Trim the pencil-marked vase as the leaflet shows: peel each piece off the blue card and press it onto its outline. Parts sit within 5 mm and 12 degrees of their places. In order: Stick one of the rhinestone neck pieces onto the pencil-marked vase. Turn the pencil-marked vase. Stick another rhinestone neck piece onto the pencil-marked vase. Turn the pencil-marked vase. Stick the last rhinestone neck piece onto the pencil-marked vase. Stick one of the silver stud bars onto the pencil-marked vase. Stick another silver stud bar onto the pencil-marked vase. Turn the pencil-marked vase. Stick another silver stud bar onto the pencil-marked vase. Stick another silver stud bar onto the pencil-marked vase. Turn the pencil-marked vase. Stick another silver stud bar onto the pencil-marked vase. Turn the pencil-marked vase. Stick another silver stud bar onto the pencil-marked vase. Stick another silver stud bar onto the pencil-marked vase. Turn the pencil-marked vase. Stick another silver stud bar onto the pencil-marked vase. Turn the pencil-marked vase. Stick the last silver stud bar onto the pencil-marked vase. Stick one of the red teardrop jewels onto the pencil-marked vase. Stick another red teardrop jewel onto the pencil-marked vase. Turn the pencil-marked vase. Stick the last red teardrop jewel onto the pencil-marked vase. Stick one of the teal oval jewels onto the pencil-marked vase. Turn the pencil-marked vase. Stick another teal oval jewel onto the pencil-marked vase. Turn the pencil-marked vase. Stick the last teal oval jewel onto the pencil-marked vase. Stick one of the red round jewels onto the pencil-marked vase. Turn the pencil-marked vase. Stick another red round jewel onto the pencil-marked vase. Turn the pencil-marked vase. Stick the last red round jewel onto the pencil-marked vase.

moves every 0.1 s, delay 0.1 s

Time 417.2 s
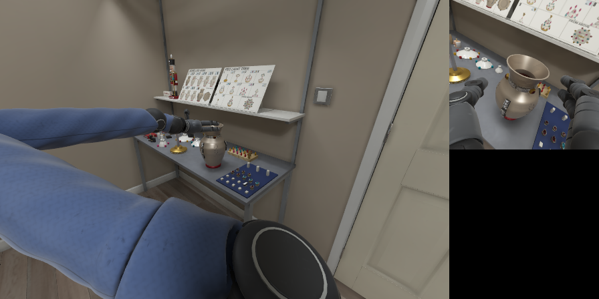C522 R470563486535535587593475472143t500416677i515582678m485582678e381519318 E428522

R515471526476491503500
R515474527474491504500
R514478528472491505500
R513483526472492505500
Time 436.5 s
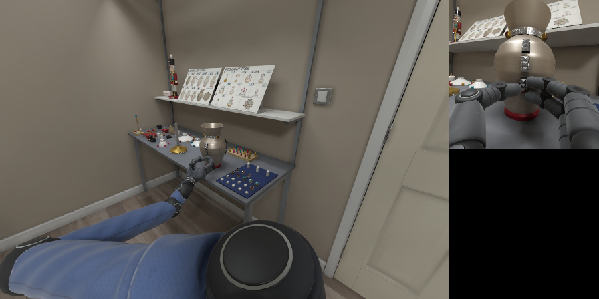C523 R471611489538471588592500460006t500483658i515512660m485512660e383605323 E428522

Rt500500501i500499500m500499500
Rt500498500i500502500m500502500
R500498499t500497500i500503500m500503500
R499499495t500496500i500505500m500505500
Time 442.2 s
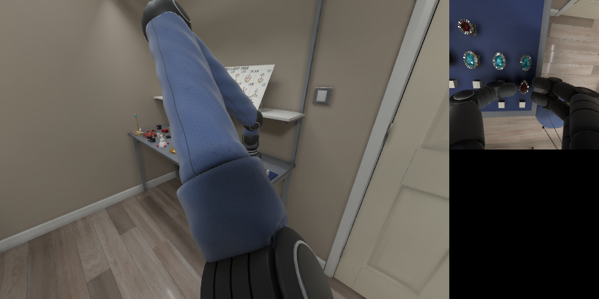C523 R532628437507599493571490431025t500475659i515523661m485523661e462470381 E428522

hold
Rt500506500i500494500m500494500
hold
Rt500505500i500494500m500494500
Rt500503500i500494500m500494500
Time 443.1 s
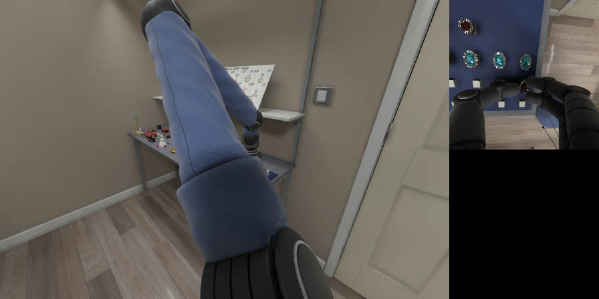C523 R532628436507599493571490431010t500480659i515513661m485513661e462470381 E428522

Rt500504499i500498498m500498498
Rt500505498i500498498m500498498
R501496499
R501493500500500499500t500505498i500496498m500496498
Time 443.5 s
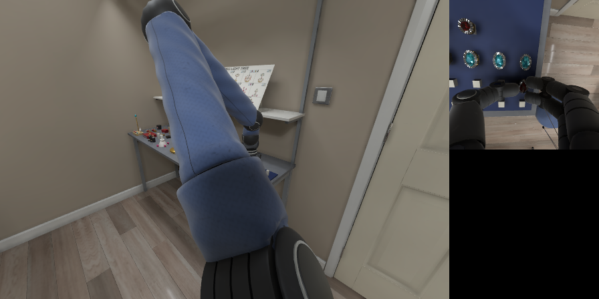C523 R532628436507599493571490431009t500480659i515512660m485512660e462470381 E428522

R499487499
R495480497
R491475500504497500500
R486473511511491499500e483489478
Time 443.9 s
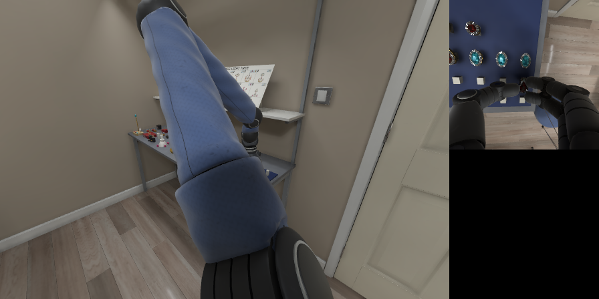C523 R531623436508599493571489431008t500481659i515512660m485512661e460468378 E428522

R482474521517486498500e476491475
R478474526520483497500e473494474
R478476528522481497500e475496477
R478477528522480497500e480497481
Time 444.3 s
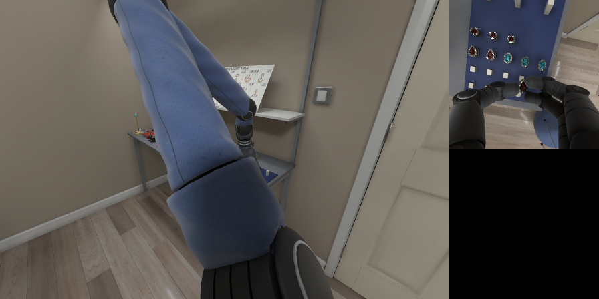C523 R525614443510599511580499440008t500481659i515512660m485512661e450463367 E428522

R478479528523480497500e486498486
R478481527523480497500e492499492
R479482527522480497500e499500499
R480483527522480498500e508499506
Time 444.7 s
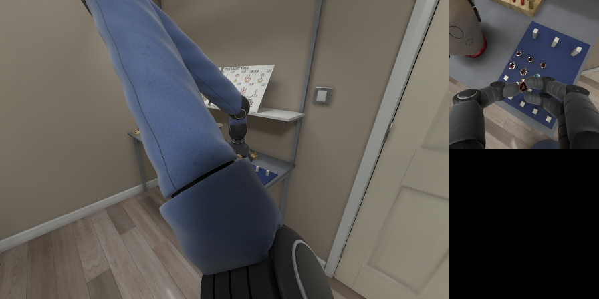C523 R514605458505588547595510471008t500481659i515512660m485512661e444462359 E428522

R480484526522479498500e517498513
R482485525522479498500e527498520
R483485525521478498500e539497526
R485485524521478499500
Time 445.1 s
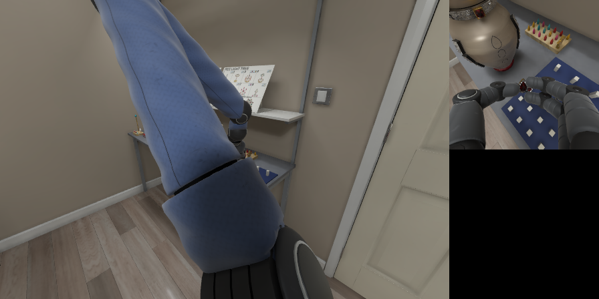C523 R506598470491571570599510503008t500481659i515512660m485512661e449460361 E428522

R487484523521478500500
R489484521521478500500
R491485518519480500500
R494487514516484501500e567509534
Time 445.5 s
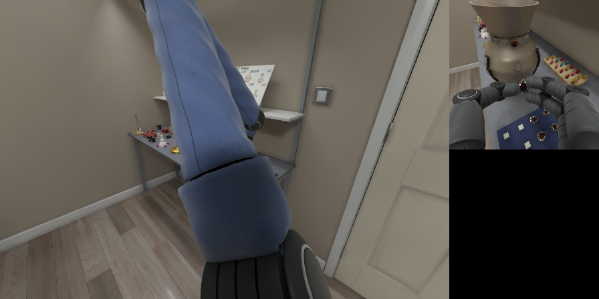C523 R498592480469550581594502535008t500481659i515512660m485512661e470459373 E428522

R496491508511489501500e550509525
R499495503
R500497499502498501500
R500498498501499501500
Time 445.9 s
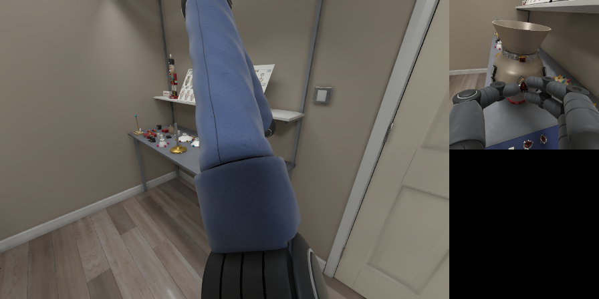C523 R496588484456538581587495549008t500481659i515512660m485512661e487460380 E428522

hold
hold
R498504506500497501500
R494508512500496501500
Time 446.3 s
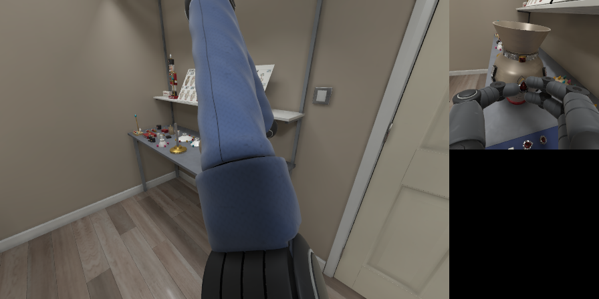C523 R496588484455537581587496550008t500481659i515512660m485512661e489460381 E428522

R493509514500497500500
R493505510
R494502505
R496501503
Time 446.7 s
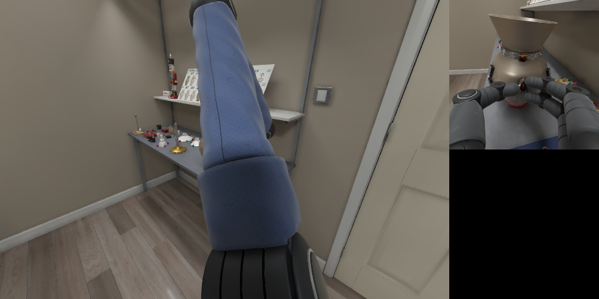C523 R493591489452537579585496553008t500481659i515512660m485512661e490464385 E428522

R499499502
hold
R501498499
hold
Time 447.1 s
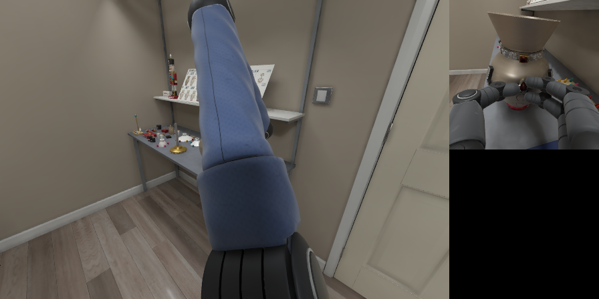C523 R492592491452537579585496553008t500481659i515512660m485512661e489465386 E428522

hold
R499498499
hold
R499498499
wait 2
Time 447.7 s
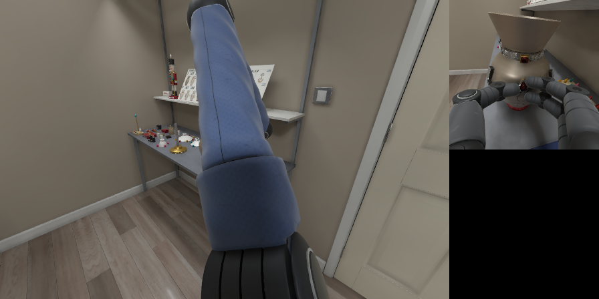C523 R491592491452537579585496553008t500481659i515512660m485512661e489465386 E428522

hold
R500499500
R500499501
hold
hold
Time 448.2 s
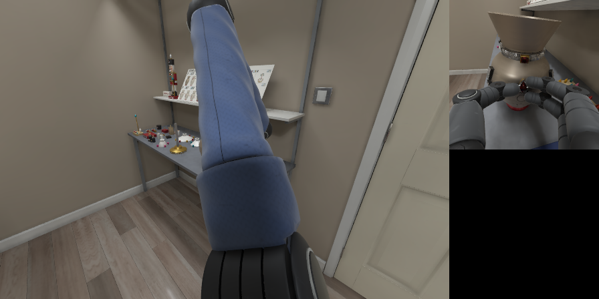C523 R491592491452537580585496553008t500481659i515512660m485512660e488465386 E428522

hold
R500498499
hold
hold
hold
R501498499
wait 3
R500499499t500503498i500497499m500497499
R499499500500501500500t500501500i500499500m500499500
Rt500499500i500501500m500501500
R500499499501500500500t500497500i500503500m500503500
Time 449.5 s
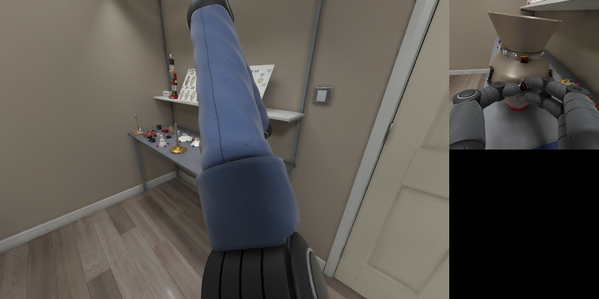C523 R491592491452537580585496553009t500481659i515512661m485512661e488465386 E428522

R503498496t500496500i500504500m500504500
R506495492t500495500i500506500m500506500
R510491486t500496500i500509500m500509500
R513490482499500500500t500498500
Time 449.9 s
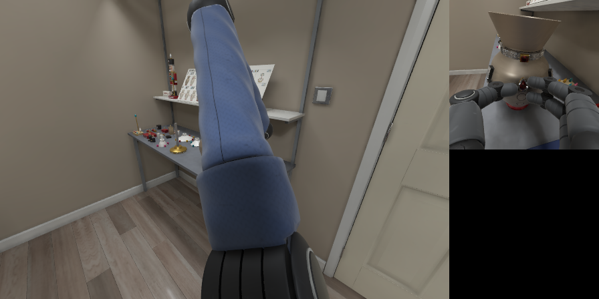C523 R492592490452537580585496553015t500477659i515515661m485515661e489465386 E428522

R512495484495503501500
R508501489490506502500t500501500
R505507490483510502500m500501499e462495484
R506510489479514501500e452496479
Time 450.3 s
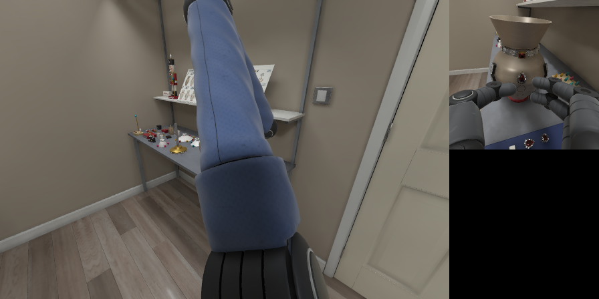C523 R496591484455541579587500549025t500475658i515523661m485523661e486462382 E428522

R507511488477516501500
R507513488477517500500
R507515489477517499500
R506515490478517499500
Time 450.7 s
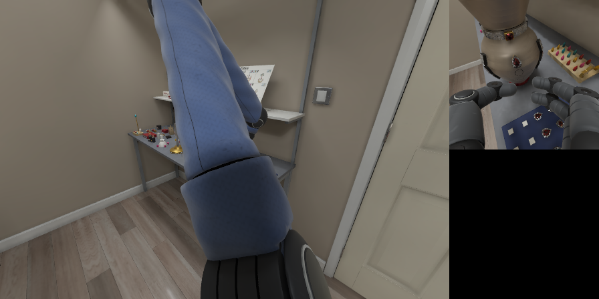C523 R499597480469564571595515528025t500476658i515523661m485523660e467460373 E428522

R505514491478518499500e465512493
R505514492479519498500e470514496
R504515493479519497500e476515501
R504515494479519498500
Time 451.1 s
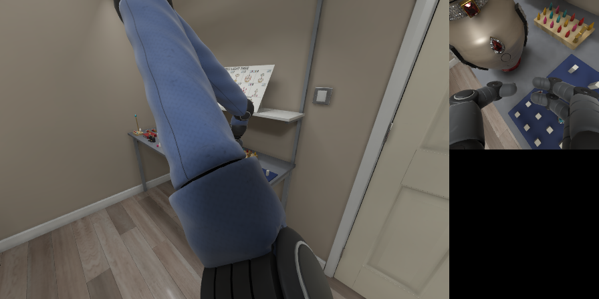C523 R502603476483581556598519502025t500476658i515523661m485523660e453464369 E428522

R504514496480520498500
R504514497481520498500
R503514498481520498500
R504514499481521498500
